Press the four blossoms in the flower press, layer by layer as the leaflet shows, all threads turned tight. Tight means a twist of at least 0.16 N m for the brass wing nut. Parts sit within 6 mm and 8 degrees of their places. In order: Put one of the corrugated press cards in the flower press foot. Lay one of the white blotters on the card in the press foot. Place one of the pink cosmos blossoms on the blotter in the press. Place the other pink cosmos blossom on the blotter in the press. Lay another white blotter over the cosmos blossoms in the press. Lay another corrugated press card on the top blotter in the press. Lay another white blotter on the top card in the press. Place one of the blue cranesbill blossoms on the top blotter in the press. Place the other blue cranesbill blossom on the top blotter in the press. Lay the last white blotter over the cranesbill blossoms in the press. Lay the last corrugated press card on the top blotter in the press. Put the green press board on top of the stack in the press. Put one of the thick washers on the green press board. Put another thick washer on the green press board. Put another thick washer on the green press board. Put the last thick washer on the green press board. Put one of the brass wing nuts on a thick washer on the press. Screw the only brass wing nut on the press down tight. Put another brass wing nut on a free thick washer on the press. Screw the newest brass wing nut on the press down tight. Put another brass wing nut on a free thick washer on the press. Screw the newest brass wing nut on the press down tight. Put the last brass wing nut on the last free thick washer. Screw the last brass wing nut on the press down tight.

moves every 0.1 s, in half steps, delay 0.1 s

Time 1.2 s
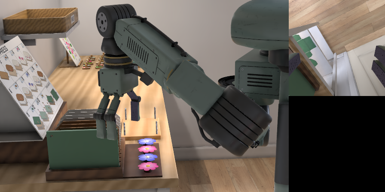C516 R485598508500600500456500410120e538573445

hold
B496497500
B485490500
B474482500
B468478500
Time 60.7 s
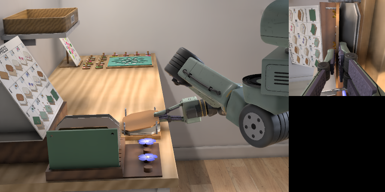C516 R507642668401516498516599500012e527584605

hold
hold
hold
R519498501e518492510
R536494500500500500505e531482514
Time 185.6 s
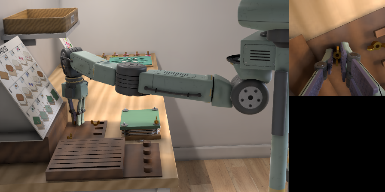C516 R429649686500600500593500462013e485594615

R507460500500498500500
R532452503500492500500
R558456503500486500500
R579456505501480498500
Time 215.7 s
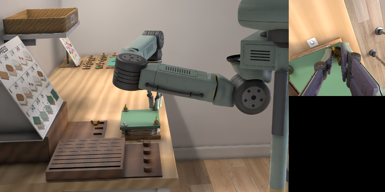C516 R504637690500600500591500458015e485586602

hold
hold
R496502502501502498513
hold
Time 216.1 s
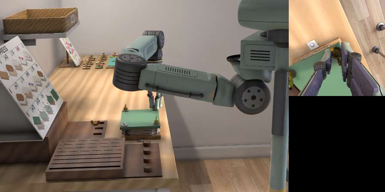C516 R504637690500600500590500456015e485586602

hold
R498500499500502500500
hold
hold
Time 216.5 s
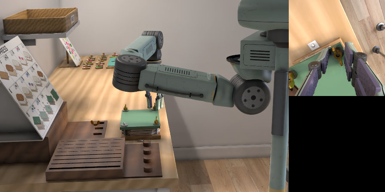C516 R503637690500600500589500455028e485586602

hold
R500480500
R497460501500500500518e502488504
R482456498500498500500
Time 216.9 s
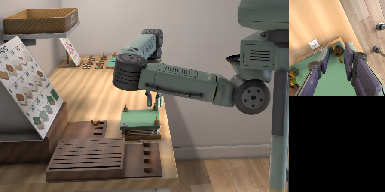C516 R503634690500600500589500455028e485585601

R460464495498496499500
R429476490497492498500
R407486487494490498500
R396492485496486499500e507474490
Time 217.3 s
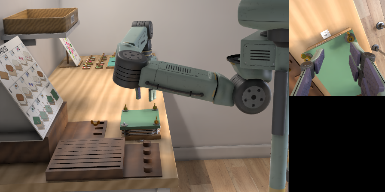C516 R489627688501600498591498459046e486583600

R392494487497484501500e508470491
R392496487501482503500
R393506490502480504500
R395526494502480504500
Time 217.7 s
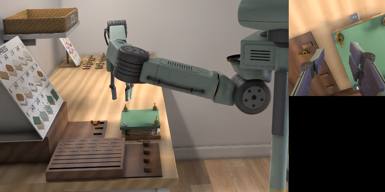C516 R469626685502600498595498470046e487579600

R405542498503484502500
R420552501503490502500
R435554499502494504500
R463548501502496504500
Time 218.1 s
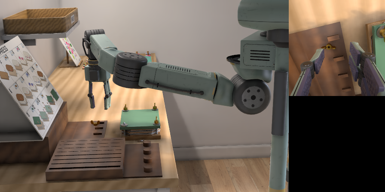C516 R449636685501600500598499480046e485586603

R484536502
R496520502
hold
hold
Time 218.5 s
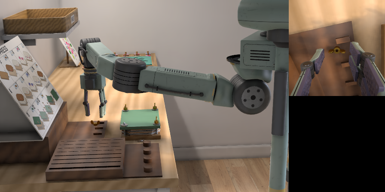C516 R447641685500600500598500481046e485588603

hold
R500514500
R500530500
R500534500
R500528500
